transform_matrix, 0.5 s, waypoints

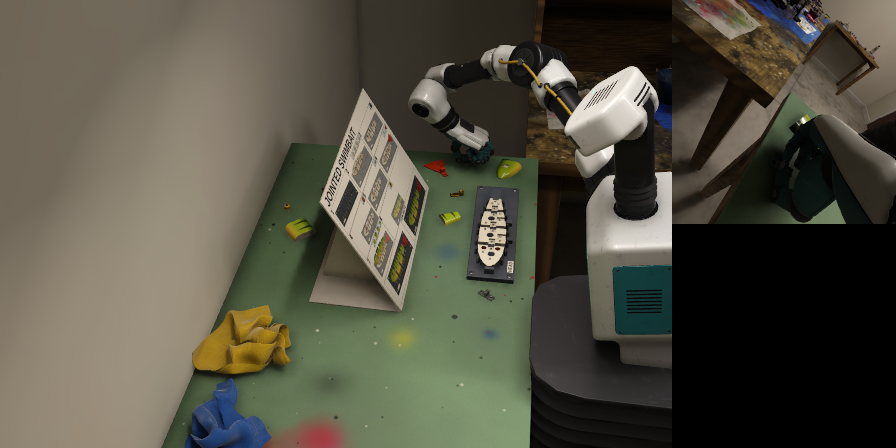R 350 -590 -1, -6 -1 -100, -100 -7 6, 3, tips 17 33 107, 19 59 108, 6 43 74, -10 40 66, -21 39 59. Base. Camera 254 1165 1226, 20 -75 -63, -98 -21 -5
matrix: 0.073 -0.996 -0.060 0.350 -0.997 -0.072 -0.008 -0.590 0.003 0.060 -0.998 -0.001; gripper: 0.003; thumb: 0.017 0.033 0.107; index: 0.019 0.059 0.108; middle: 0.006 0.043 0.074; ring: -0.010 0.040 0.066; little: -0.021 0.039 0.059
base: 0.000 0.000 0.000

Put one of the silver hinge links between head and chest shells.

gripper: 0.000; thumb: 0.018 0.035 0.104; index: 0.019 0.055 0.106; middle: 0.006 0.043 0.071; ring: -0.010 0.040 0.063; little: -0.021 0.039 0.057
